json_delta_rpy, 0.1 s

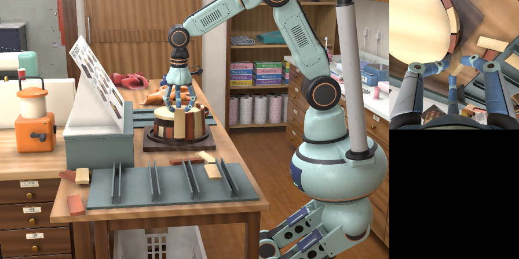R 450 -27 159, 0 -6 -100, -10 99 -6, 31, tips 0 -19 143, 24 10 145, -24 9 145. Base. Camera 464 1737 633, -4 -95 -30, -100 4 0

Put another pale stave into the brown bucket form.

{"arm": {"position": {"x": 0.2, "y": -1.2, "z": -1.4}, "grip": 0.11}}
